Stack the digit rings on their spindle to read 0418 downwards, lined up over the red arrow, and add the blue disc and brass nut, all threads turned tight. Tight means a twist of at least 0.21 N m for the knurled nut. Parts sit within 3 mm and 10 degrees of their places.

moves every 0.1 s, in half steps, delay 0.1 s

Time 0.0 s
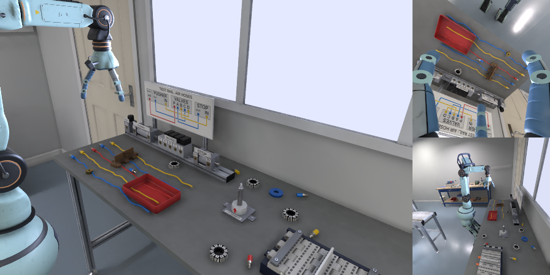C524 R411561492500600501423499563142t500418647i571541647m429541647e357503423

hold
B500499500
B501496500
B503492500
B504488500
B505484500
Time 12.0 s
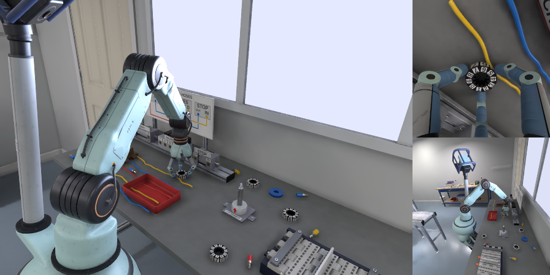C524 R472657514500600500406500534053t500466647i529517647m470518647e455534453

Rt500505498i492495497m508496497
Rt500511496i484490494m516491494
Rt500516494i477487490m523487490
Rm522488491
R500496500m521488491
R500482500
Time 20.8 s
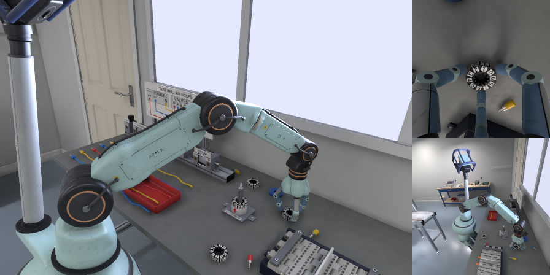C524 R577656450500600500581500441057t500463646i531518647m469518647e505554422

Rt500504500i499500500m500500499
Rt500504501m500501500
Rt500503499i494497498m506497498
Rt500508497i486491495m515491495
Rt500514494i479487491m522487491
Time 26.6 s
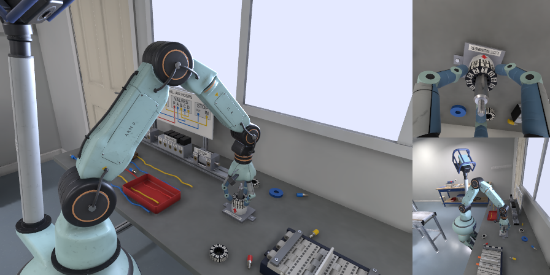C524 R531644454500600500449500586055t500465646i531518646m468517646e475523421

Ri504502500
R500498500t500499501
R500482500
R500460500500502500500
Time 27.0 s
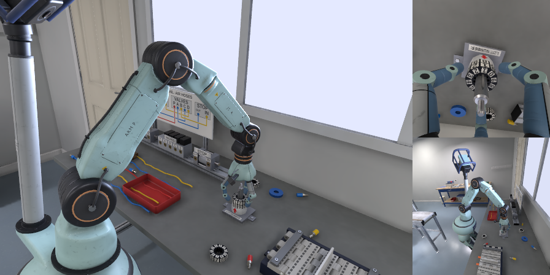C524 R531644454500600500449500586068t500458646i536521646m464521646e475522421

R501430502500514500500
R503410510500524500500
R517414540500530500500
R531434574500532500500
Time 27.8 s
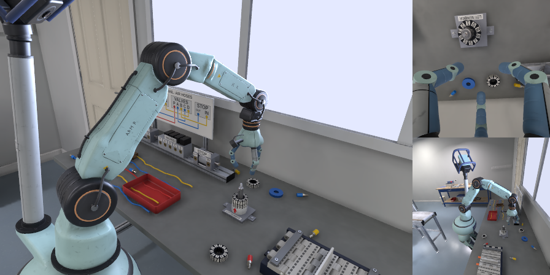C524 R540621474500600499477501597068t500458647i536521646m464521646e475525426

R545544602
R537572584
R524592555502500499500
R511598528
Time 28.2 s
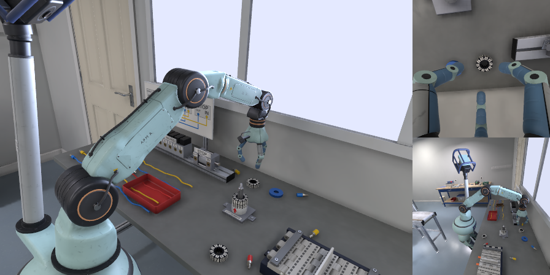C524 R549630496500600499478501598068t500458647i536521646m464521646e486545440

R505582511
R501554502
R500528500
hold
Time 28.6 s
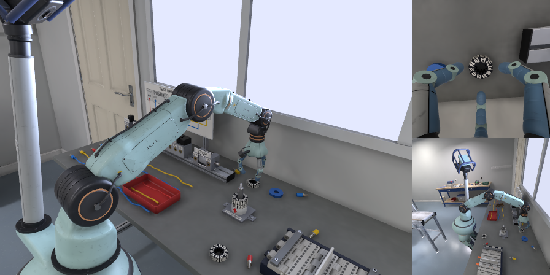C524 R550647500500600500479500598068t500458647i536521646m464521646e490554444

hold
hold
R502508499
R502516499
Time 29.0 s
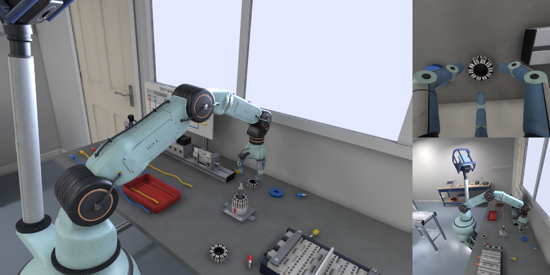C524 R550648500500600500478500598068t500458647i536521646m464521646e490554445

R500524500
R500528500500502500500t500505500i496498500m504498500
R500528500
R500524500t500505500i496498500m504498500
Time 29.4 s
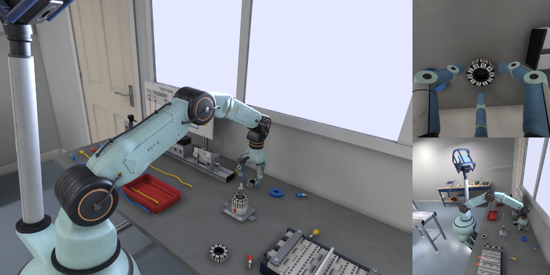C524 R550653500500600500479500598064t500461647i535520646m465520646e491557445

R500518500t500506500i496497500m504498500
R500512500t500506500i496497500m504498500
Rt500506500i496497500m504498500
Rt500500499i496498500m504498500
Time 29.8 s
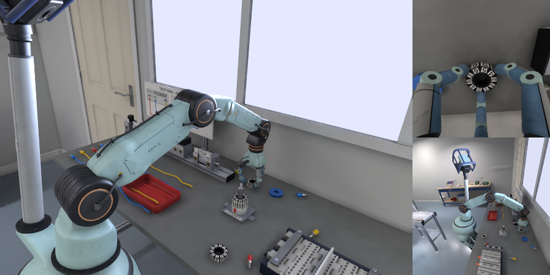C524 R550657500500600500479500598053t500467647i530517647m469518646e491559446

Rt500504499i496498499m503498499
Rt500510497i489494496m511493496
Rt500517495i481490493m519489493
Rt500517494i479488492m521488492
R500496500i480488492
R500482500
R500462500
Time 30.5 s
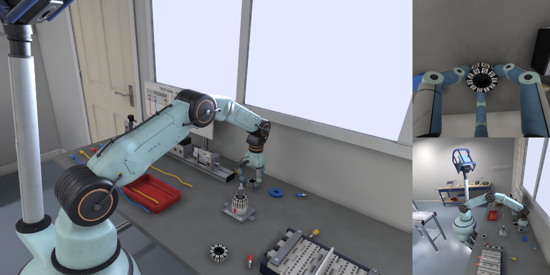C524 R550657500500600500479500598048t500470646i528516646m471517646e491559446

R499432498
R498406496
R494388487
R488388470
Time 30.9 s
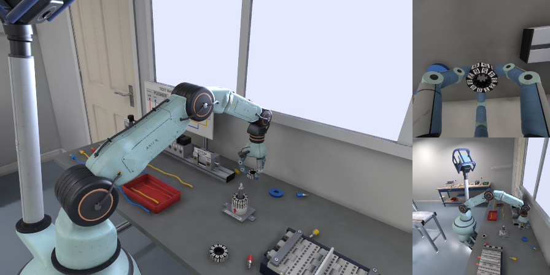C524 R550643500500600500479500598048t500470646i528516646m471517646e489552444

R476410441
R462438416
R457466407
R461488410499496503500
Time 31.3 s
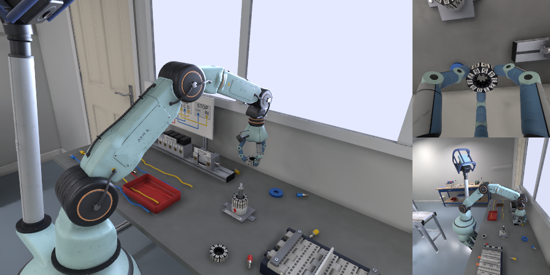C524 R545623488501600501479500598048t500470646i528516646m471517646e481534434

R468502425499484503500
R473504440498466501500
R476504445498444501500
R476504445498426501500
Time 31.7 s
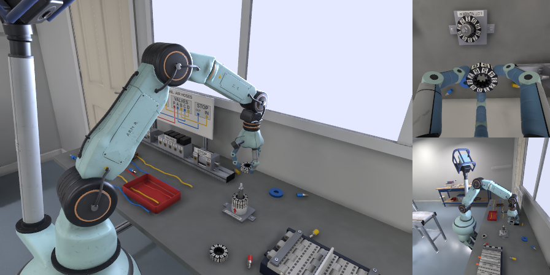C524 R538622471500600501467499594048t500470646i528516646m471517646e474523424

R476504447498422501500
R477502449498422501500
R479502452498430501500
R483502461498448501500
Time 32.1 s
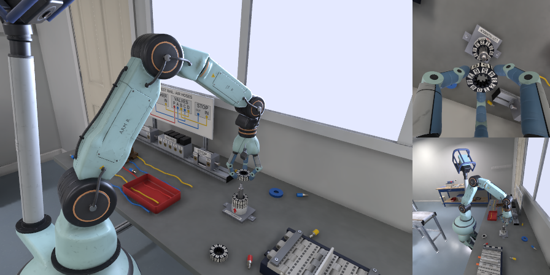C524 R533623459500600500421500561048t500470646i528516646m471517646e469518418

R490502478500470500500
R497500493500490500500
hold
hold
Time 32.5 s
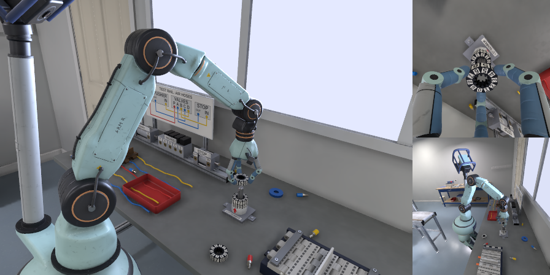C524 R531623454500600500408500540048t500470646i528516646m471517646e467515416

R503508501
R504518500500502500500
R504526500
R502528499
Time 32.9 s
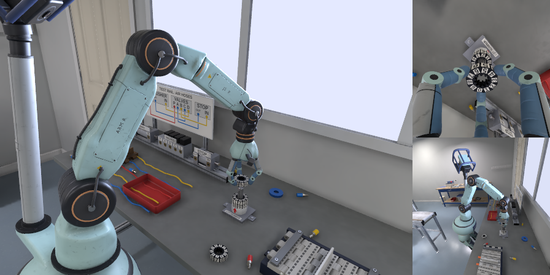C524 R532625454500600500408500540048t500470646i528516646m471517646e468516416

R500524500
R498520501
R500522500
R500526500
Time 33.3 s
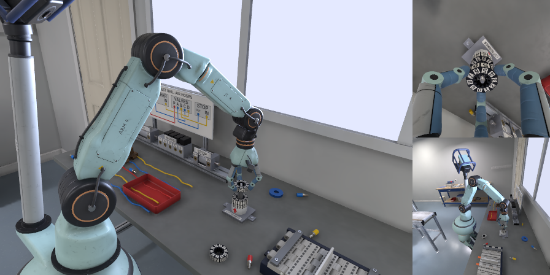C524 R532631454500600500409500541048t500470646i528516646m471517646e470518418

R500534500
R500540500
R500530500
R500516500t500512496i484492494m516492494
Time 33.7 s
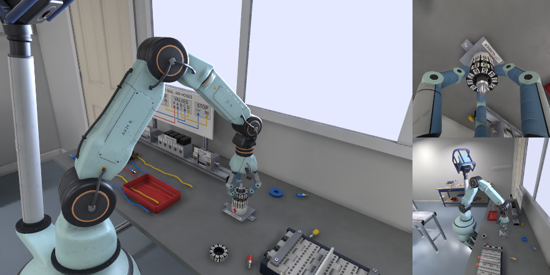C524 R532638454500600500409500541048t500470646i528516646m471517646e473520420

Rt500504499i494497499m505497499
R500500500t500499500i501500500m499500500
Rt500497500i503501500m497501500
Rt500495500i504502500m496502500
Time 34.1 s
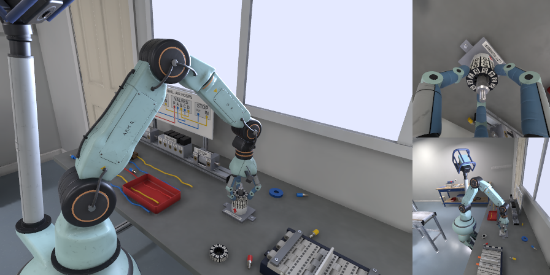C524 R532640454500600500409500541051t500468647i530517647m470517646e474521420

Rt500489500i508505500m492505500
Rt500491500i505504500m495503500
Rt500495500i503502500
R500496500
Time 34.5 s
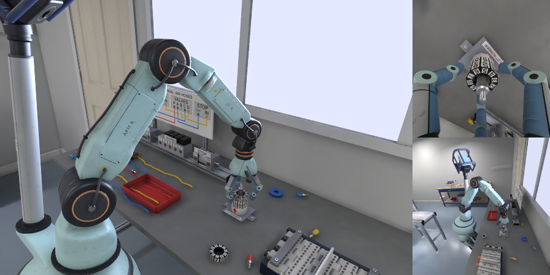C524 R532640454500600500409500541068t500458647i536521647m464521646e474521420

R500482500500502500500
R499462498
R496434491498504501500
R490414478500506500500
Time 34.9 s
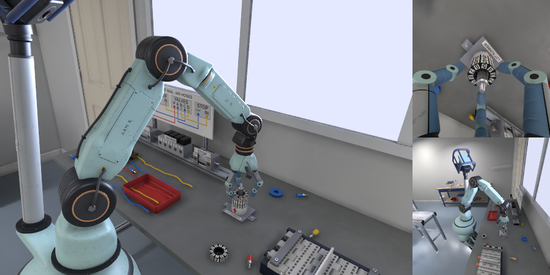C524 R532634453500600500409500542068t500458647i536521647m463521646e472519419

R475432443500508500500
R458460409498508501500
R452486392499506503500
R450500389501506502500
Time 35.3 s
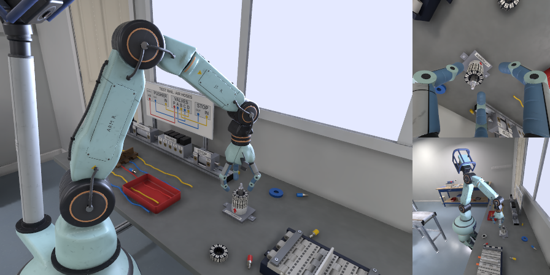C524 R526621439500600500412500547068t500458647i536521647m463521646e461511410

R450508389498506501500
R450518389498506501500
R455544398498506501500
R462570414498506501500
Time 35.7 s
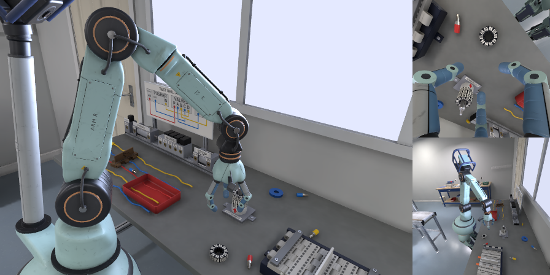C524 R516624415500600501414500551068t500458647i536521647m463521646e450506402

R476590445
R487596473498502501500
R495578489
R498552496
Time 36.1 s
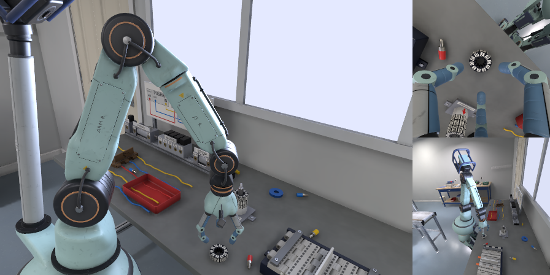C524 R511643404499600500415499553068t500458647i536521647m463521646e459509401

R499526498
R500508500
hold
hold
R502508499
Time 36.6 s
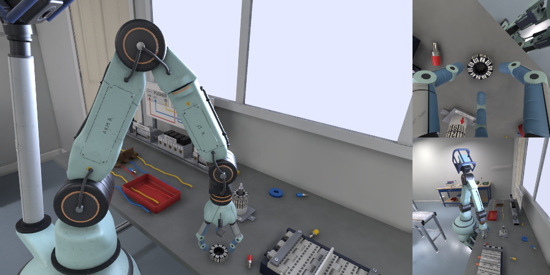C524 R511648404500600500415500553068t500458647i536521647m463521646e465511402

R501516497
R503522496
R501526497499502498500t500505500i496498500m504498500
R501528497
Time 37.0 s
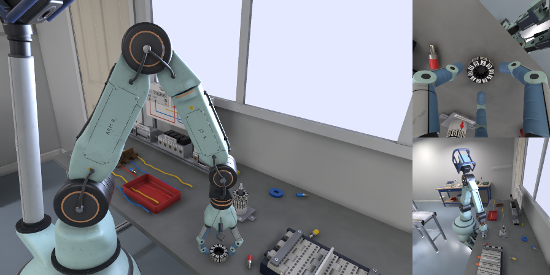C524 R511652403500600500415500553068t500458647i536521647m463521646e468512403

R499524498500500500500t500505500i496498500m504498500
R500518500t500505500i496498500m504498500
R500510500t500505500i496498500m504498500
R500504500t500505500i496497500m504498500
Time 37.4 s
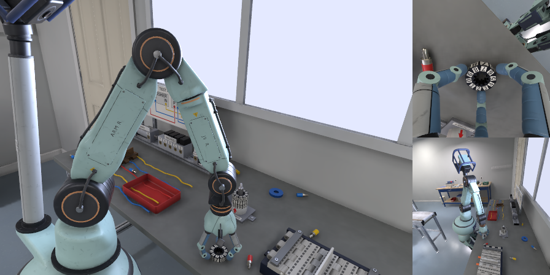C524 R511656403500600500416500554056t500465647i531518647m468518646e472515403

Rt500505500i496497500m504498500
Rt500501500i499499500m500499500
Rt500507497i491495497m508495497
Rt500513495i483491494m516490494
Rt500517494i479488491m521488492
R500496500
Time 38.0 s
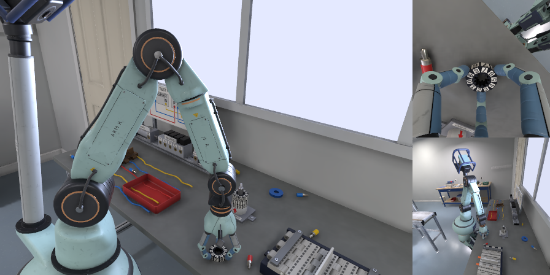C524 R511657403500600500416500554049t500469646i528517646m471517646e473515403

R500480500
R500458500m520489492
R500432500
R500414500500502500500
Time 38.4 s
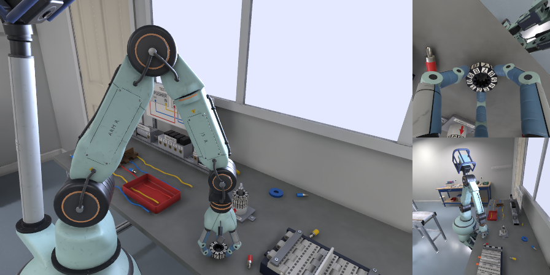C524 R511652403500600500416500554048t500469646i528516646m471517646e468513403

R502416504500510500500
R503426510500520500500
R507434519501540502500
R514440529501560502500
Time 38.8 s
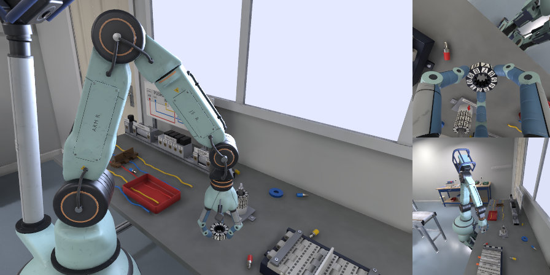C524 R512634404501600500420501560048t500469646i528516646m471517646e453507401

R517452540500574500500
R523460551500584500500
R526474558500588500500
R527488560500588500500
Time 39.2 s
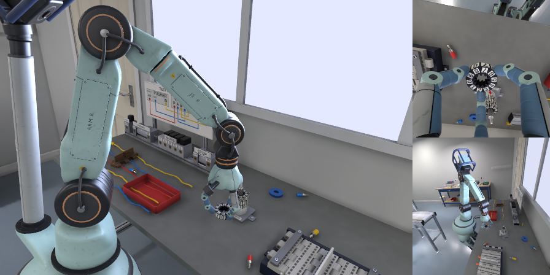C524 R515623413501600500461500592048t500469646i528516646m471517646e448505401

R526496563500588500500
R527500565502588499500
R529502564502586499500
R527504565502588499500
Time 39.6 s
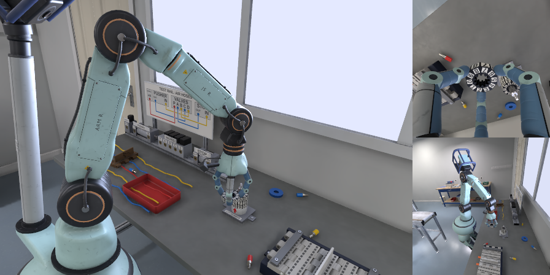C524 R520622427500600499526501597048t500469646i528516646m471517646e453507404

R526504563502588499500
R527502565502586499500
R527502565502580499500
R526504563502572499500
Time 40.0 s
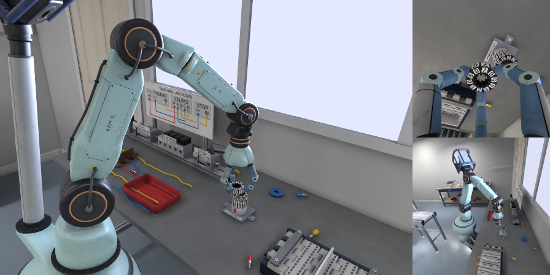C524 R526622441500600499580501560048t500469646i528516646m471517646e461511410

R524504553502554499500
R518502542502532499500
R510500524501514497500
hold
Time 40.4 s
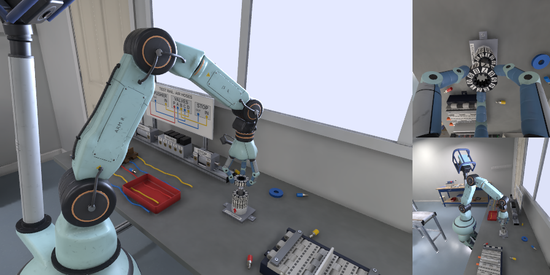C524 R531623453499600500597501524048t500469646i528516646m471517646e467515415

hold
hold
R500508500i479489491m521489492
R500518500
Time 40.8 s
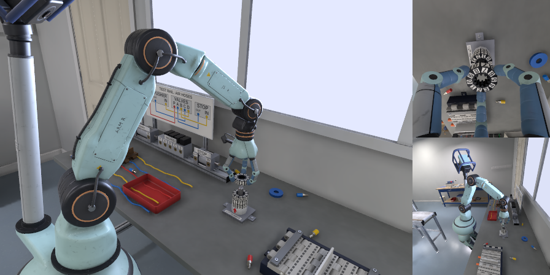C524 R531623454500600500598500522048t500469646i528516646m471517646e466515416

R500526500501500502500
R500528500
R500526500
R500524500
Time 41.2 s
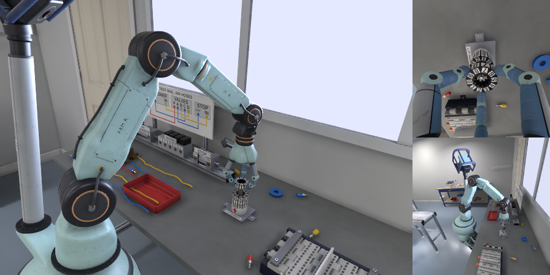C524 R531628454500600500598500522048t500470646i528516646m471517646e469517417

R500526500
R500530500
R500524500
R500514500t500511496i484492494m516492494
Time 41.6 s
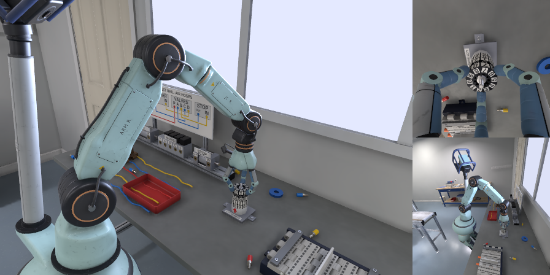C524 R531634454500600500598500522048t500470646i528516646m471517646e471519418

Rt500504499i494497499m506497499
R500500500t500499500i501501500m499501500
Rt500497500i503502500m498502500
Rt500495500i504502500m496502500
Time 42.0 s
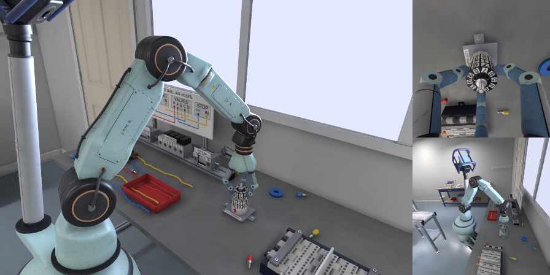C524 R531636454500600500598500522052t500468646i530517647m470518646e472519419

Rt500490500i507504500m493504500
Rt500492500m494503500
Ri503502500m497502500
R500496500500498500500t500498500i502501500m498501500
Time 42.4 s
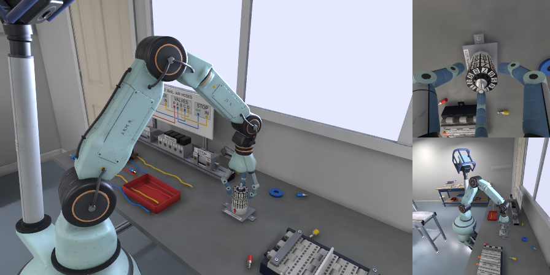C524 R531636454500600500598500522067t500459646i536521646m464521646e472519419

R500484500500486500500
R500470500500472500500
R503460501500448500500
R507454505500428500500
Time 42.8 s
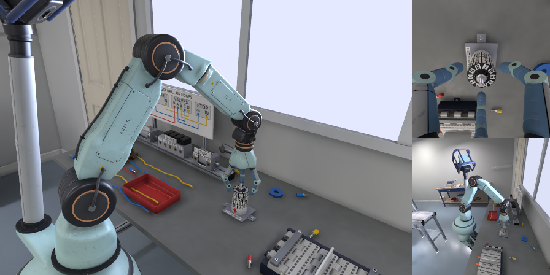C524 R531631454500600500593500537069t500457646i537521646m463522646e470518418

R515458513500420500500
R524466517498418501500
R531474523498416501500
R535486525500416500500
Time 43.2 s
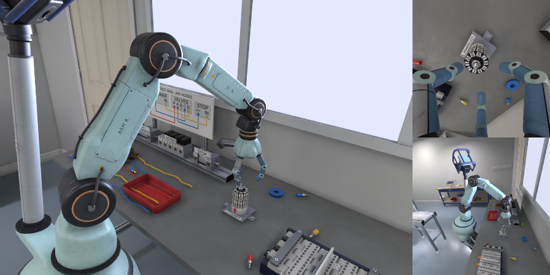C524 R535623457500600500555500583070t500457646i537521646m463522646e469517417

R537496526500418500500
R540500527500420500500
R541502529500428500500
R541504529500440500500
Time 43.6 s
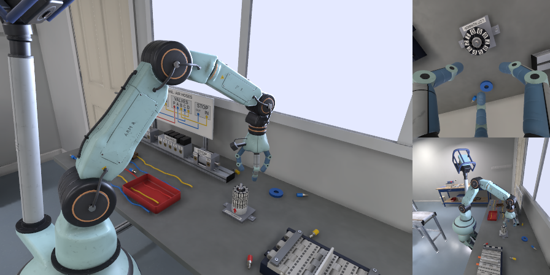C524 R543622463500600500497500600070t500457646i537521646m463522646e475522421

R544506530500464500500
R549506536500486500500
R566510548
R583520560
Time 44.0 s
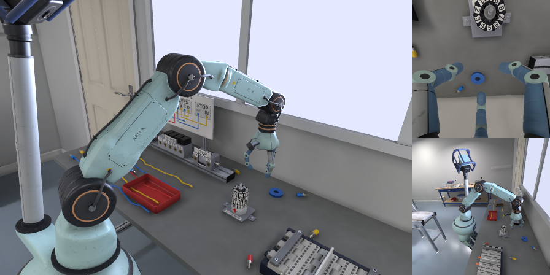C524 R553623471499600499475500597070t500457646i537521646m463522646e483530426

R585546561
R574572551
R548592535
R524598517
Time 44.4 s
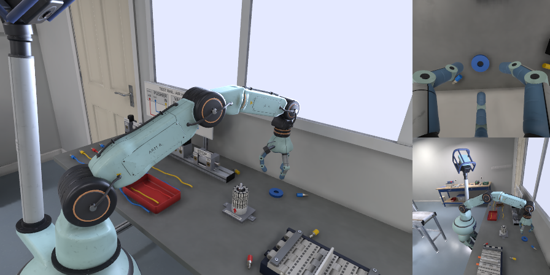C524 R570634483499600499475501597070t500457646i537521646m463522646e497554435

R510580506503500496500
R503554501
R500524500
hold
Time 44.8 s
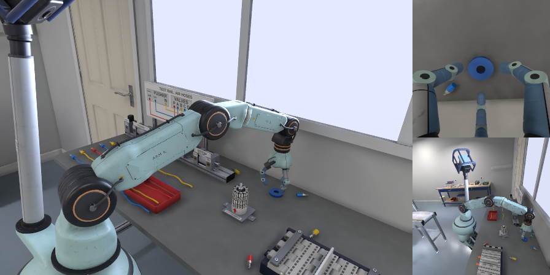C524 R571649484500600500474500597070t500457646i537521646m463522646e501565437

hold
hold
R502508499
R502514499
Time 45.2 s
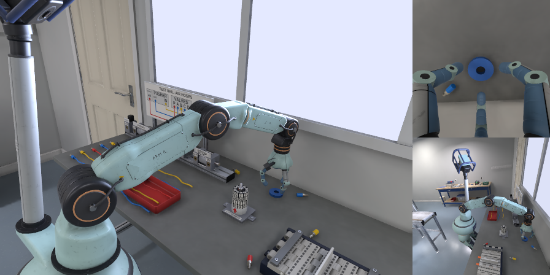C524 R571650484500600500475500597070t500457646i537521646m463522646e501565437

R502520499
R500524500t500505500i496498500m504498500
R500524500
R500520500i496498500m504498500
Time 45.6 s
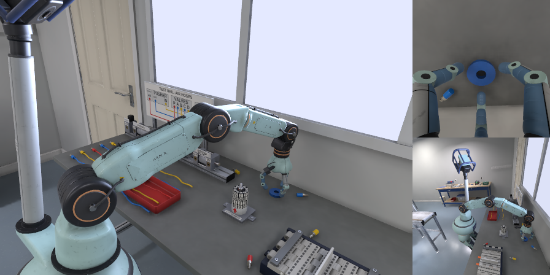C524 R572654484500600500475500597066t500460646i535520646m464521646e502567437

R500514500t500504500i496498500m504498500
R500510500t500504500i496497500m504498500
Rt500504500i496497500m504498500
Rt500504500i496498500m504498500
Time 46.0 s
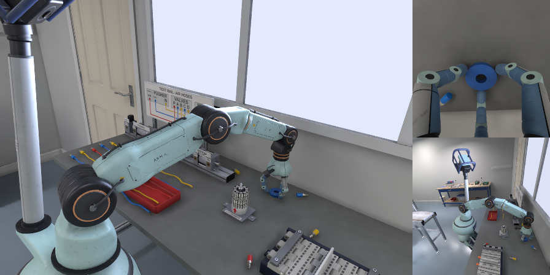C524 R572657484500600500475500597055t500465646i531518646m469518646e502568438

Rt500504500i496498500m504498500
Rt500502499i497498499m503498499
Rt500508497i489494496m511493496
Rt500514495i481489492m518489493
R500496500t500516495i479488492m520488492
